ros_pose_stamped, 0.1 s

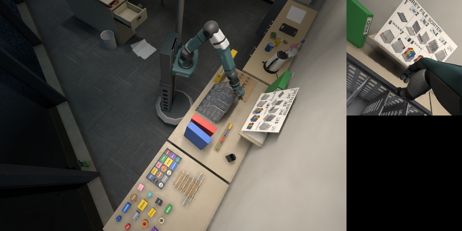R 548 -189 1115, 5 1 -100, 91 -42 4, 24, tips 15 27 124, 21 66 125, 4 66 125. Base. Camera 166 -954 2286, -7 36 -93, 97 26 3
pose: {position: {x: 0.5484, y: -0.1890, z: 1.1154}, orientation: {x: 0.843, y: 0.537, z: 0.022, w: 0.008}}
gripper: {position: 0.0240}
thumb: {thumb_x: 0.0152, thumb_y: 0.0273, thumb_z: 0.1241}
index: {index_x: 0.0210, index_y: 0.0661, index_z: 0.1250}
middle: {middle_x: 0.0044, middle_y: 0.0665, middle_z: 0.1253}
base: {forward: 0.0000, left: 0.0000, turn_left: 0.000}

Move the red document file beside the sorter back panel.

pose: {position: {x: 0.5482, y: -0.1890, z: 1.1434}, orientation: {x: 0.844, y: 0.536, z: 0.020, w: 0.007}}
thumb: {thumb_x: 0.0150, thumb_y: 0.0272, thumb_z: 0.1241}
index: {index_x: 0.0209, index_y: 0.0659, index_z: 0.1250}
middle: {middle_x: 0.0045, middle_y: 0.0664, middle_z: 0.1254}
base: {forward: 0.0001, left: 0.0000, turn_left: 0.001}
